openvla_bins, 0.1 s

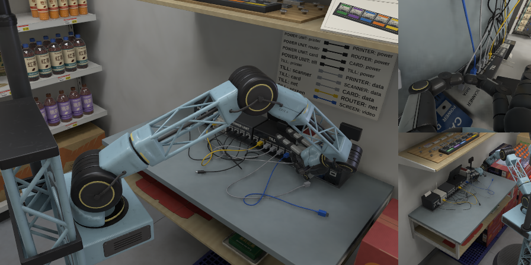R 388 120 1438, -41 12 90, -41 -91 -6, 0, tips 0 -15 158, 30 126 155, 0 8 160, -30 127 155. Base. Camera 851, 2 -87 -49

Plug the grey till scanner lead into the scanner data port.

129 128 128 127 128 125 0 128 128 128 128 128 128 128 128 128 128 128 128 128 128 128
